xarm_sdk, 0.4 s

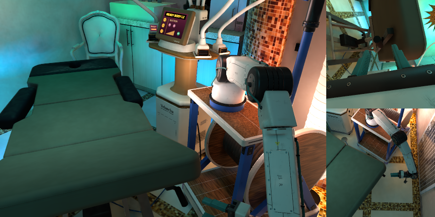R 625 469 794, 56 -82 -13, 2 -14 99, 50. Camera 935 904 1429, -31 -82 -49, -94 35 1
arm.set_servo_cartesian([624.9, 468.7, 794.0, 97.3, -3.6, 34.1])
arm.set_gripper_position(386)

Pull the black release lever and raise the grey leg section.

arm.set_servo_cartesian([660.0, 410.2, 776.9, 97.0, -3.1, 34.0])
